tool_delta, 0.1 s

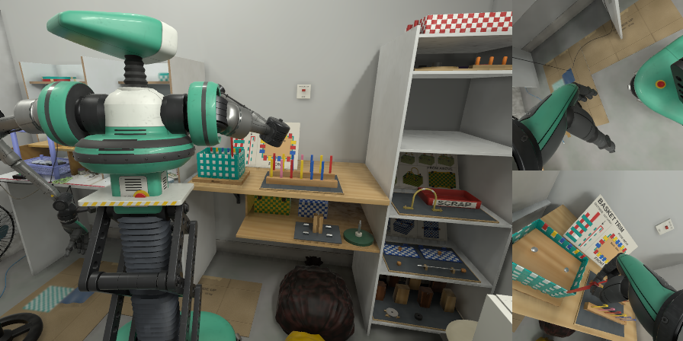R -119 215 1312, 20 98 1, 27 -7 96, 0, tips 15 39 124, 16 56 125, 6 45 63, -10 43 56, -22 42 51. L -722 642 934, 0 87 -50, 2 -50 -87, 96, tips 15 12 123, 21 -106 124, 4 -106 125, -13 -107 122, -28 -104 102. Base. Camera 1281, 0 30 95, 100 0 0

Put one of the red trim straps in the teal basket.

R502502508500500500500t501510497i501490497m500500500r500500500l500500500
